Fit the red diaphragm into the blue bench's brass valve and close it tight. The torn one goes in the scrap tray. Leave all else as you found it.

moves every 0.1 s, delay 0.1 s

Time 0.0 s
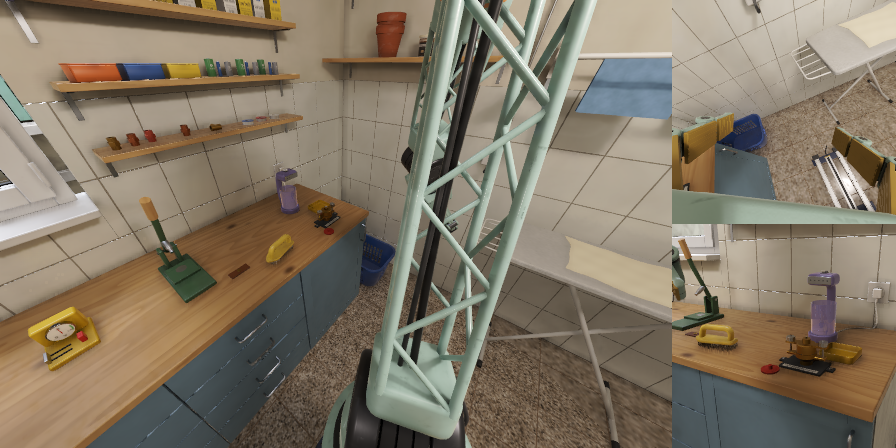C536 R596614432544575550541533415176e541451330

hold
B500497500
B500488500
B500477500
B501465500
B501455499
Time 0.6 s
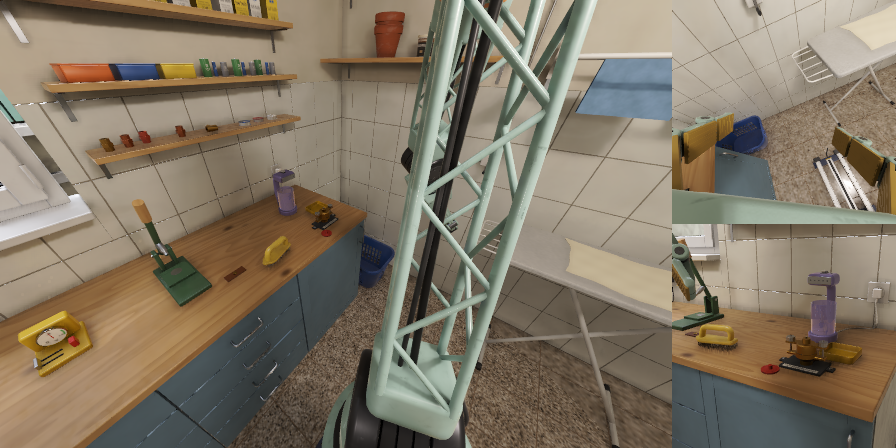C536 R596614432544575550541533415176e540451328

B500448499
B500443499
B501439500
B501438500
B501440499
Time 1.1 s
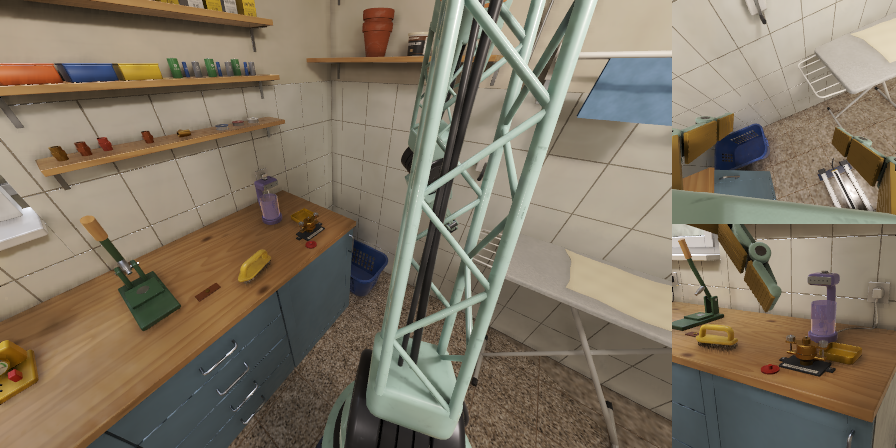C536 R596614432544575550541533415176e541451330

B501444499
B501450499
B501458500
B500468500
B500479500
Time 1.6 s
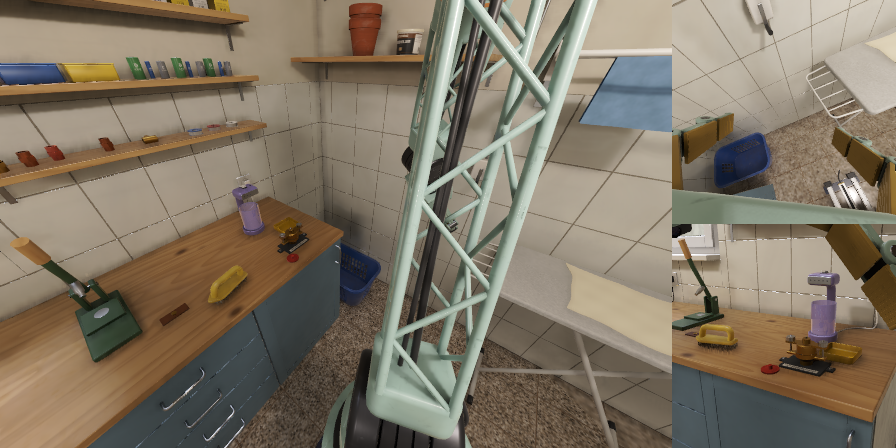C536 R596614432544575550541532415176e540451328

B500490500
hold
hold
hold
hold
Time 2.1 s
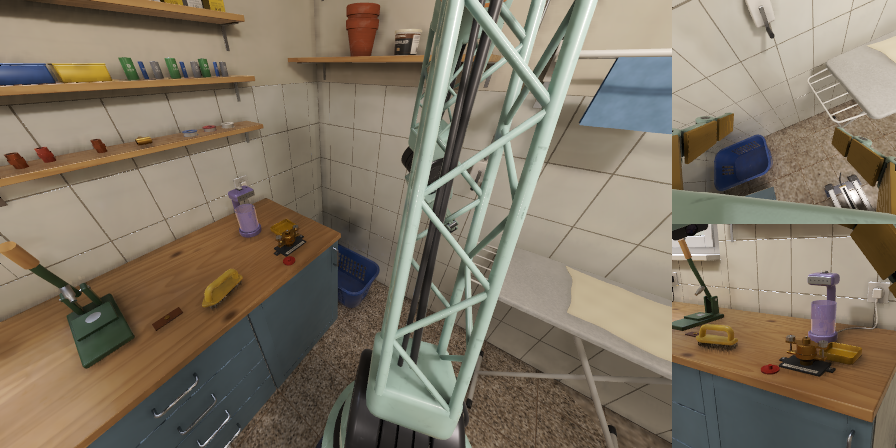C536 R596614432544575550541533415176e541451330

R492501502501501501460
R482501505503504504460
R469502508506512508460
R460504511510519513460
R452505513513524516460
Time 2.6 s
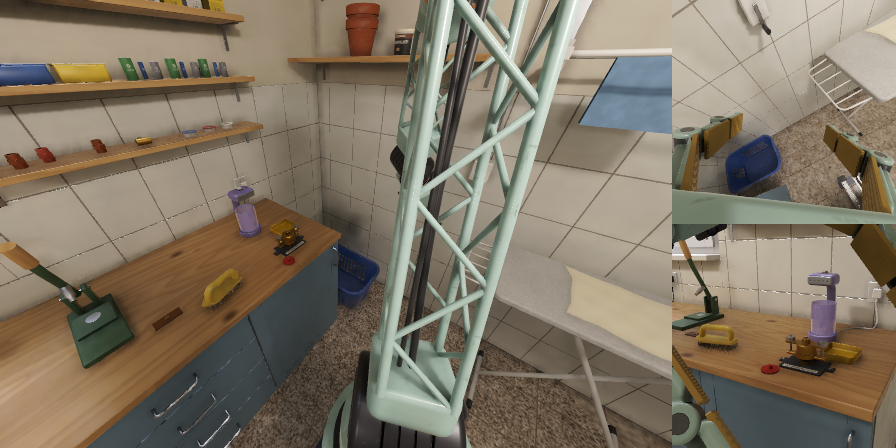C536 R586615435544575550527542413144e538451331

R450505514514527518460
R448504514514528519460
R448504514514529519460
R449505514513529519460
R449505515513529519460
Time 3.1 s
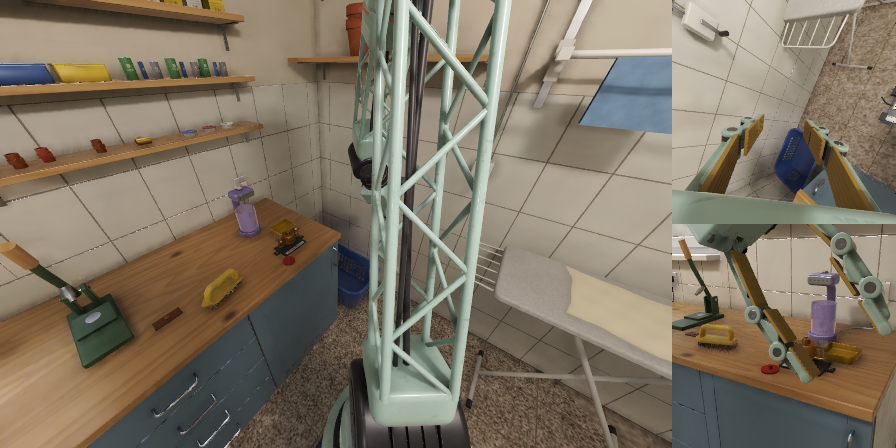C536 R559617442545576546465563430072e525453338

R450505515514531519500
R449505514513531520500
R449506514513532520500
R450506514513533520500
R448507515512534520500
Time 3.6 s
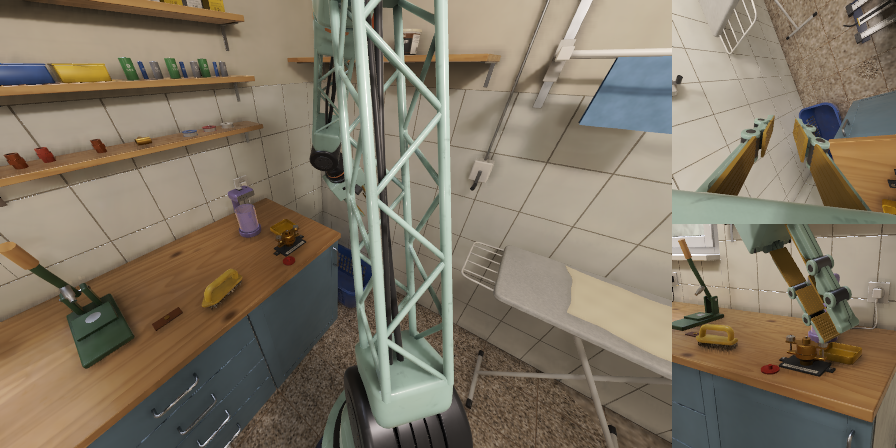C536 R531620449545581539417553485040e511457347

R450506514511535520500
R449506514511536520500
R449507515510537521500
R450508515509538521500
R450508515507539521500
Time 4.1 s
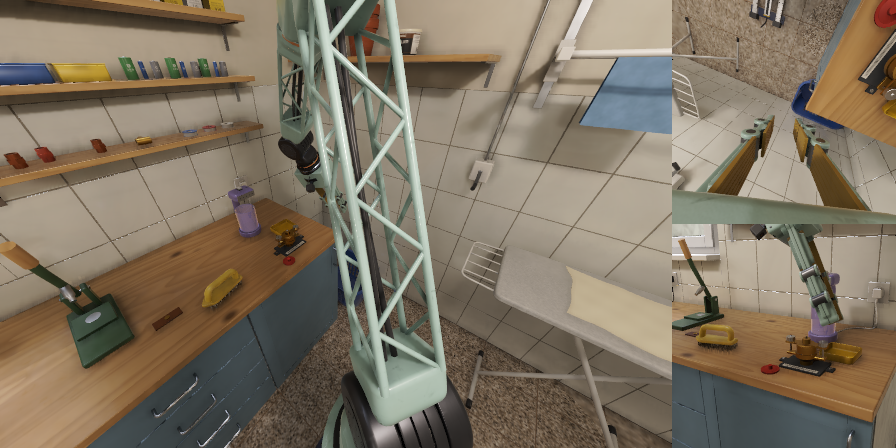C536 R503624457538588527418519554040e499463355

R449508515506539521500
R450508515505539520500
R451509515503540520500
R451511514501541520500
R453512514499540520500
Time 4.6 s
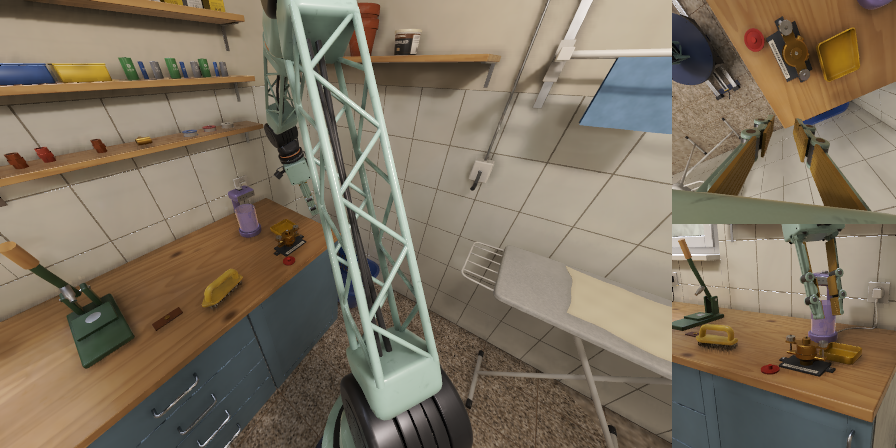C536 R475628464522597512479492597040e491472366

R455513513498537518500
R464515512497529515500
R473515509497520511500
R487513505498512507500
R496511503499506504500
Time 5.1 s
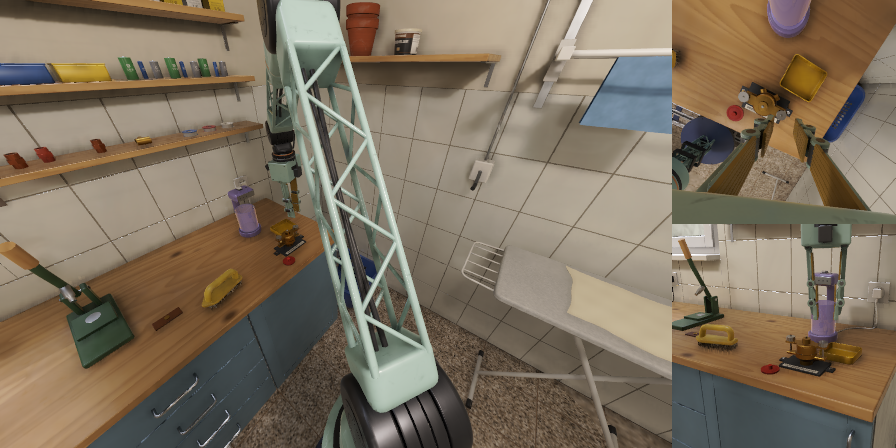C536 R455636470503600501535498594040e487482379

R501507502500502503500
R502502501500500502500
hold
hold
R502506498
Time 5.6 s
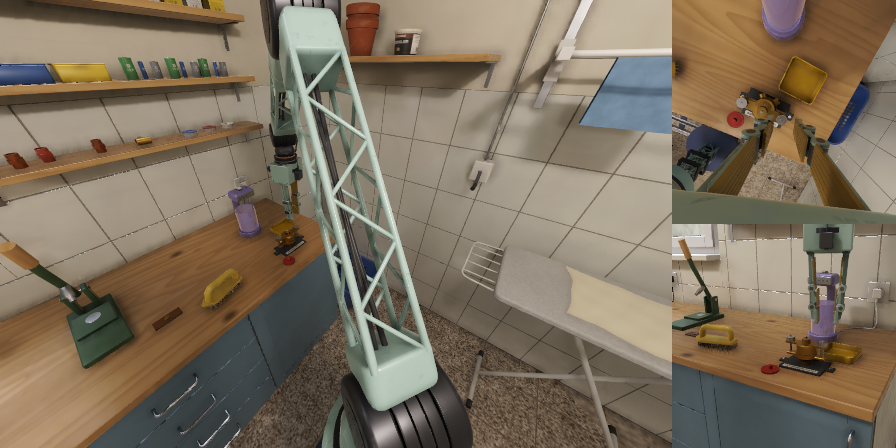C536 R455638470500600500538500592040e488484381

R503514495
R503523495
R502526497
R501524498
R501520499
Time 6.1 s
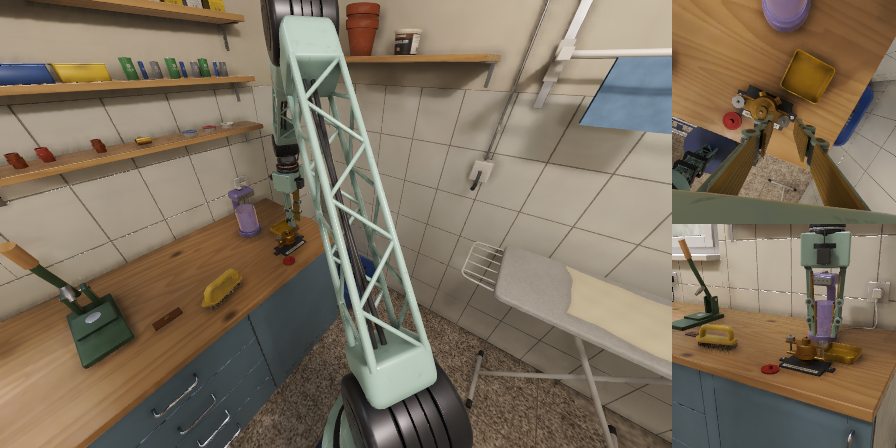C536 R456648468500600500538500592040e487486384

R500513500
R500510501
hold
R500501500
hold
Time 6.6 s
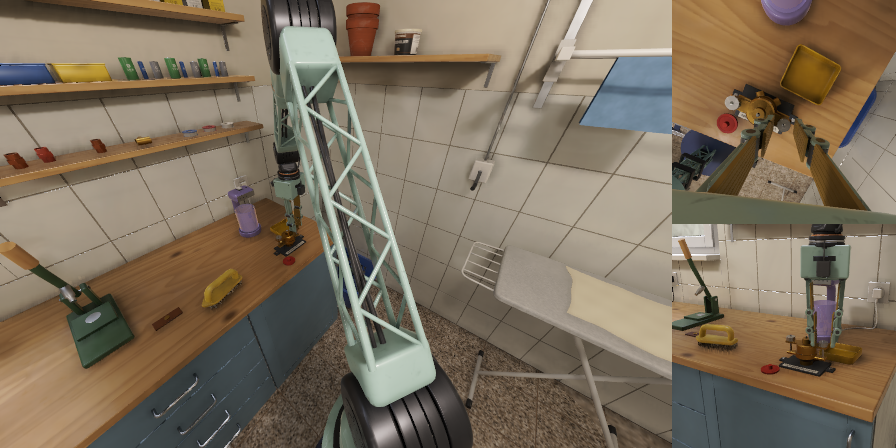C536 R456654468500600500538500592040e486489387

R500500500500500500460
hold
hold
hold
hold
hold
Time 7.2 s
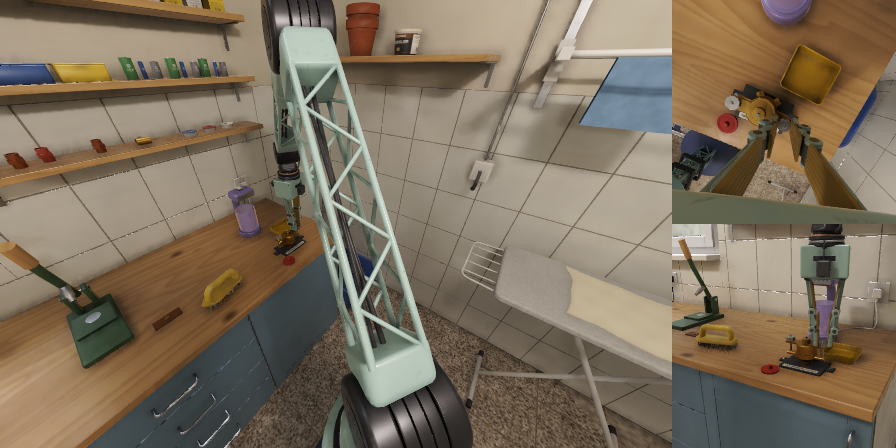C536 R456654468500600500538500592024e486489387

hold
hold
R500500500500488500500
R500500500500476500500
R500500500500468501500
R500500500500463501500
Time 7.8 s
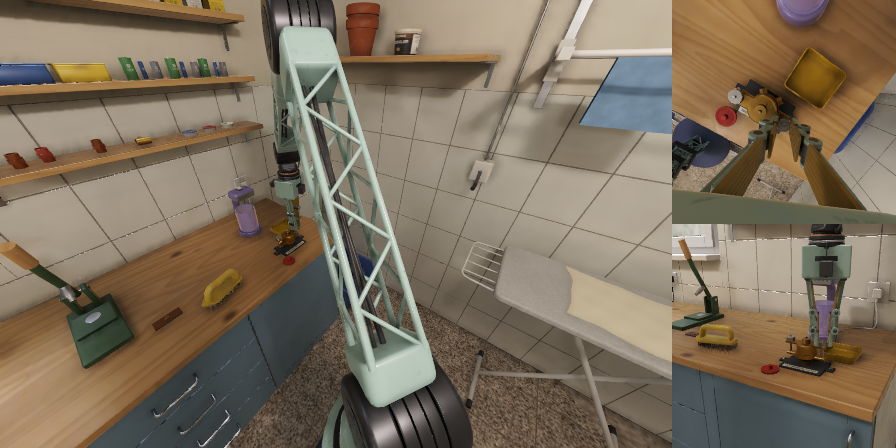C536 R456654468500600500521500598023e486489387

R500500500500460500500
R500500499500460499500
R500500499500460499500
R500500499500461500500
R500500499500461500500
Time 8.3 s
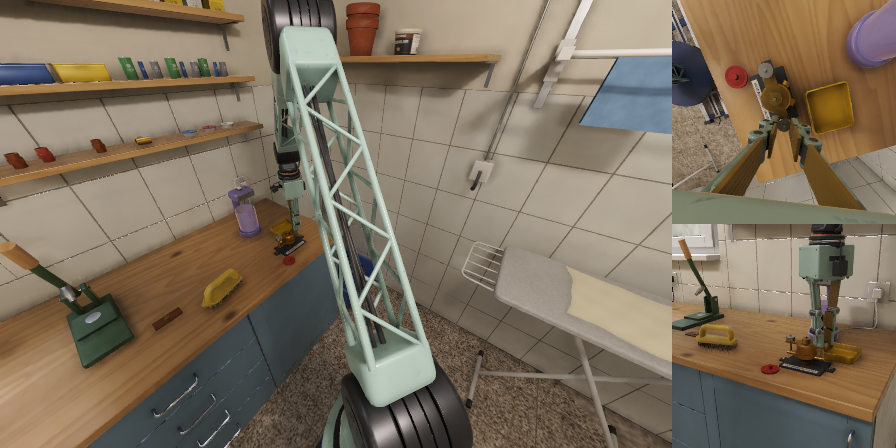C536 R456654469500600500450500587023e486489387

R500500499500461500500
R500500499500460500500
R501500498500460500500
R501500498500461500500
R501500498500461500500
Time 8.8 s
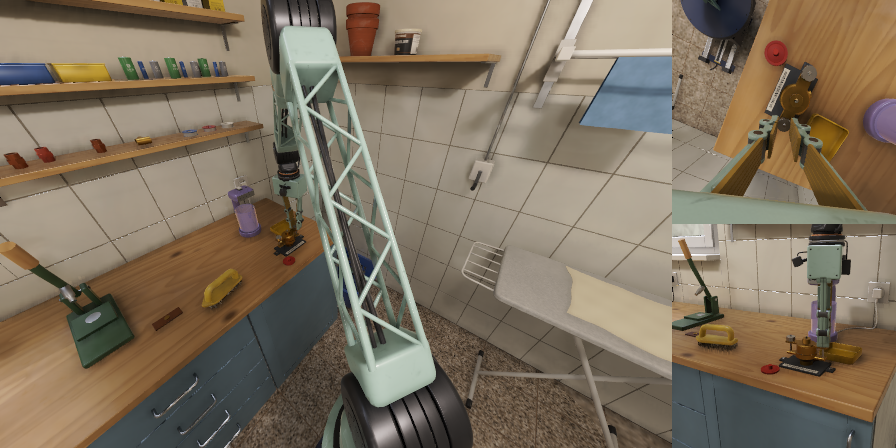C536 R456654469500600500404500529023e486489387

R501500498499461500500
R501500498499461500500
R501500498499460500500
R501500498499460500500
R501500498499461500500
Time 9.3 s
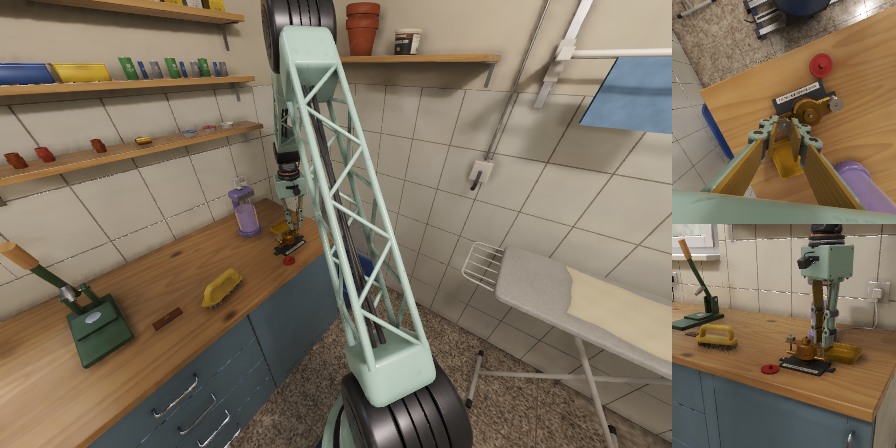C536 R456654469500600500410500456023e486489387

R502500498499461500500
R502500499500461500500
R502500499500461499500
R502500499500461499500
R502500499499460499500
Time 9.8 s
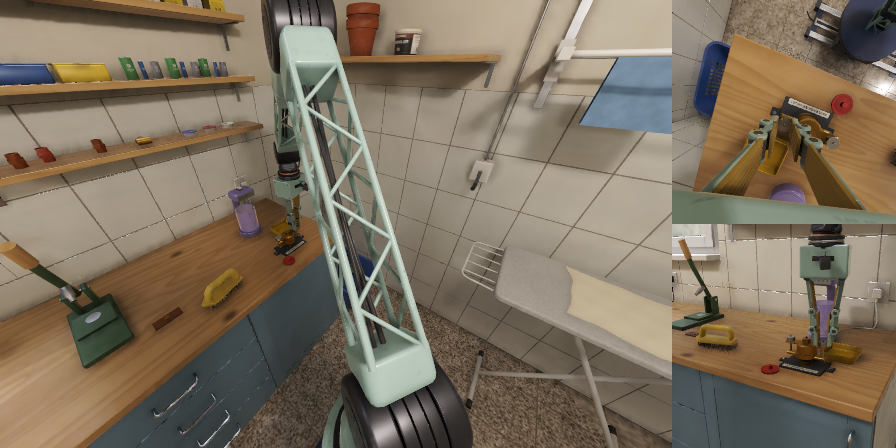C536 R456654469499600500464500407023e486489387

R502500499500460499500
R502500499500461499500
R502500499500461499500
R502500500500461500500
R502500500500461499500
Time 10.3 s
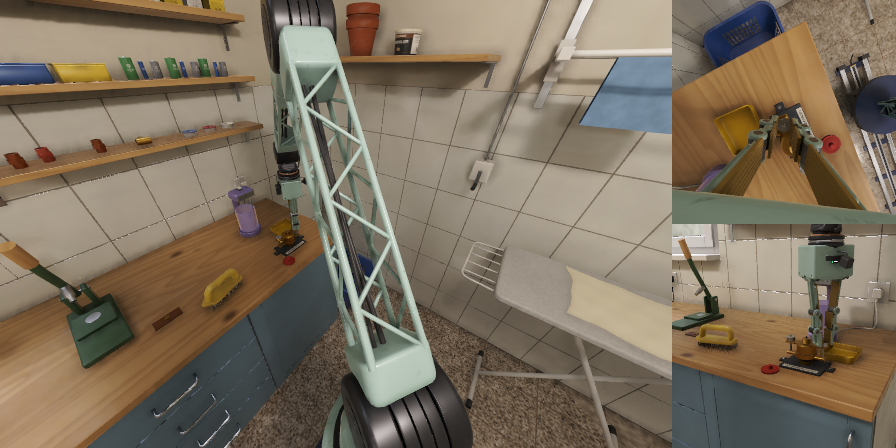C536 R456654468500600500538500407023e486489386

R502500500500461499500
R502500500500460499500
R502500500500460500500
R502500500500461500500
R501500500500462500500
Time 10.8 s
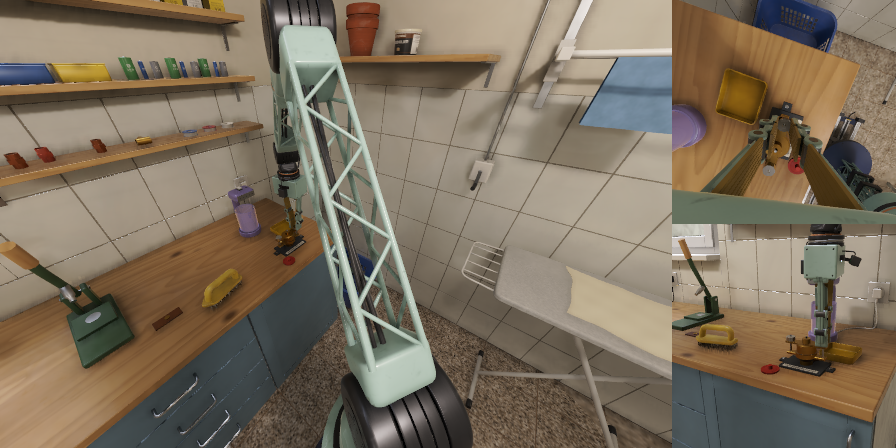C536 R456654468500600500591500458023e486489387

R501500500500466500500
R501500500500472500510
R501500500500484500500
R501500500500495500500
hold
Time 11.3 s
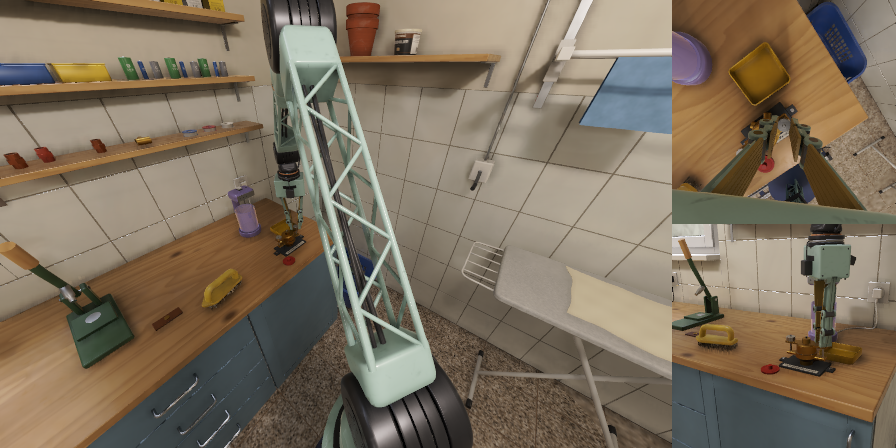C536 R456654468500600500599500513025e486489387

hold
hold
hold
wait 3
R499500500500512500500
R499500500500525500500
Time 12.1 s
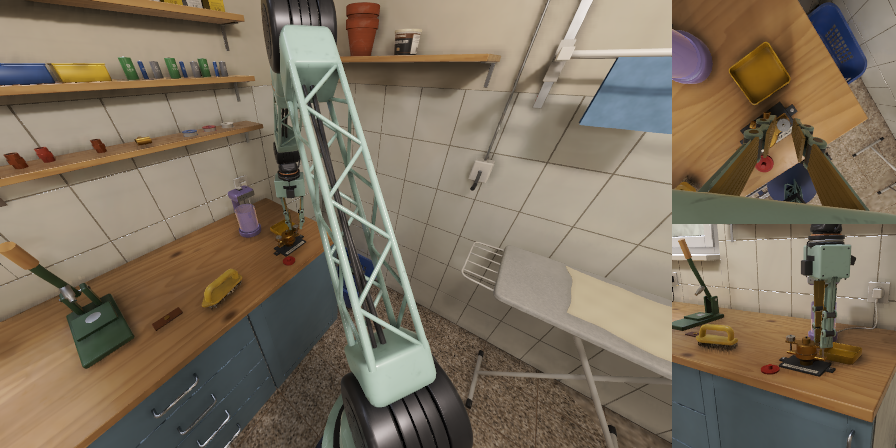C536 R456654468500600500599500511033e486489387

R500500500500534500500
R500500500500538500500
R500500500500539500500
R500500500500539500500
R500500500500539500500
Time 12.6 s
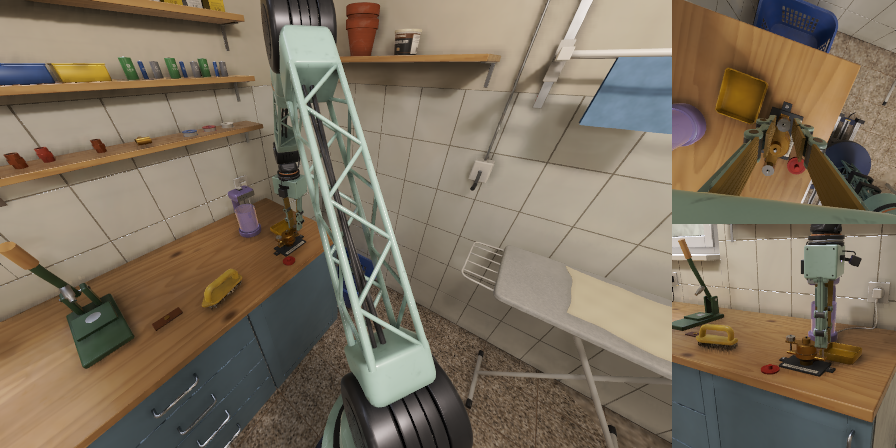C536 R456654468500600500584500446033e486489387

R500500500500539500500
R500500500500539500500
R500500500500539500500
R500500500500539500500
R500500500499540500500
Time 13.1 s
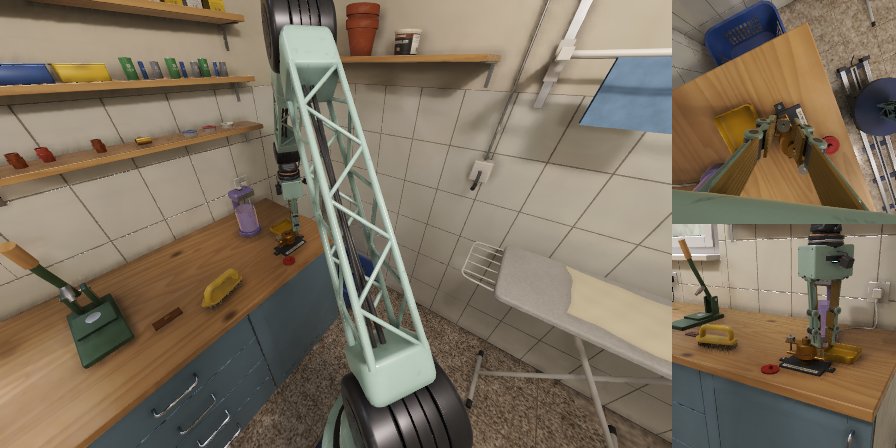C536 R456654468500600500525500403033e486489386

R500500500499540500500
R500500500500540499500
R500500500500541499500
R500500500500541500500
R500500501500541500500
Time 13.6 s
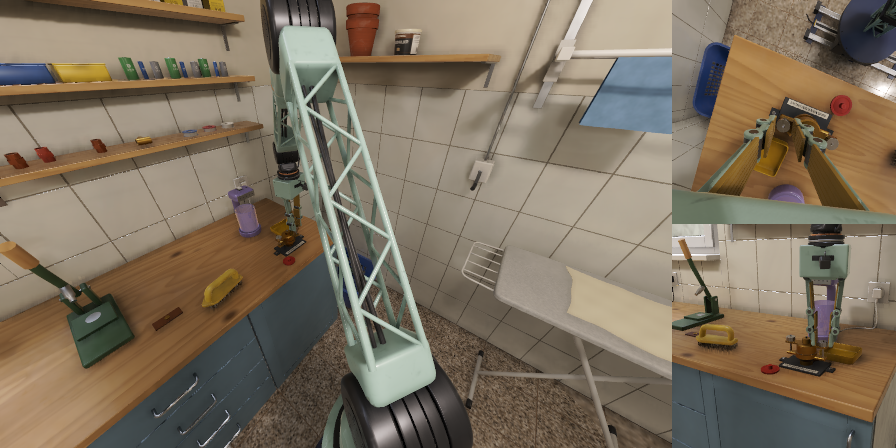C536 R456654468500600500450500413033e486489387

R500499500500540500500
R499500500500540500500
R500500500500539500500
R500500500500539500500
R500500500500539500500
